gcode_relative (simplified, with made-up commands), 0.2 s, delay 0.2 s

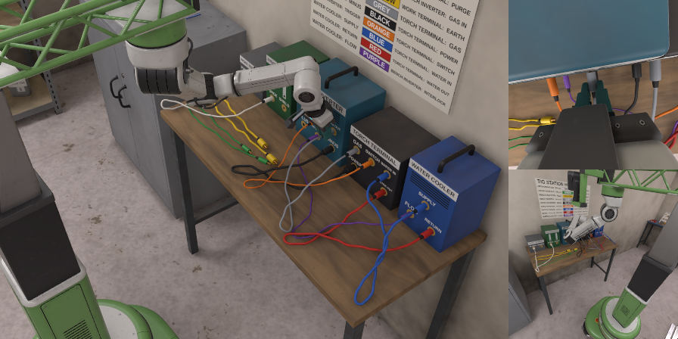R 808 -99 953, 37 -3 -93, -7 -100 0, 14. Base. Camera -205 -1037 2085, 45 58 -68, 78 -63 -2

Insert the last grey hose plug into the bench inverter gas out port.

G91 G1 X-3.4 Y0.2 Z0.8 A0.0 B0.0 C0.0 S0.0
M100 (base) 0.3 -0.1 0.0
